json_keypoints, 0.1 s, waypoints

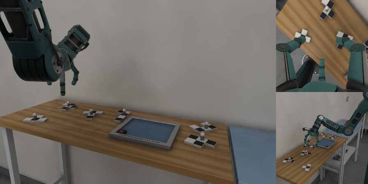R 363 378 161, 11 33 -94, 59 -78 -21, 93, tips 0 -59 153, 45 26 153, -46 26 153. Camera 22 -394 328, 71 67 -24, 69 -72 1
{"arm": {"points": [349.5, 338.4, 273.0, 329.3, 422.3, 172.3, 395.9, 334.3, 148.8], "thumb": [0.0, -59.1, 152.9], "index": [45.3, 26.2, 152.8], "middle": [-45.6, 26.4, 152.8]}}

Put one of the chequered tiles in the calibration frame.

{"arm": {"points": [314.0, 357.7, 242.0, 292.6, 435.3, 141.2, 356.9, 368.8, 120.9], "thumb": [0.0, -51.1, 152.9], "index": [35.3, 20.2, 152.8], "middle": [-35.6, 20.3, 152.9]}}
